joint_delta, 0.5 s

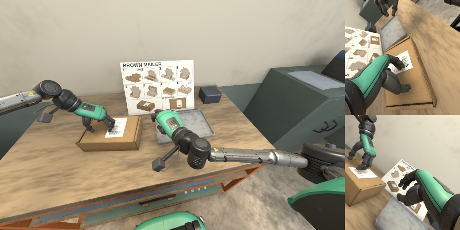R joints 46 53 -71 138 -22 -59 78, 458 -36 156, 63 23 -74, 69 26 67, 18, tips 15 30 124, 24 63 125, 6 64 125, -10 41 66, -22 39 60. L joints 93 54 -95 86 -65 64 117, 526 214 92, 1 12 -99, -6 99 12, 53, tips 15 -13 125, 23 -81 126, 6 -81 125, -10 -40 66, -22 -39 59. Torso joints 233. Base. Head -12 37. Camera 144 -19 508, 69 -17 -70, -21 -98 3

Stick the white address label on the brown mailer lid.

R501499500500501499499501t500500500i500500500m500500500r500500500l500500500 L499535494555486493519501t500499500i501499500m500499500r500500499l500500500 B500500500
